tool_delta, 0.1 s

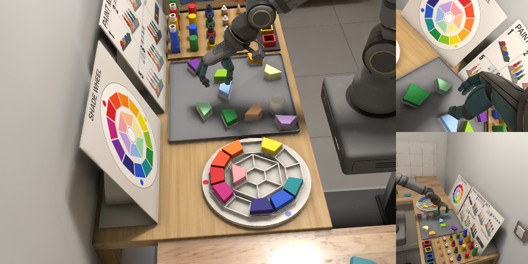R -17 782 875, 0 100 0, -100 0 1, 37, tips 13 14 105, 17 64 106, 4 64 105. Base. Camera 865, -6 74 67, 100 8 0

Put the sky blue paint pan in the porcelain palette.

R468484510499499521501t500500500i500499500m500500500 B500500500
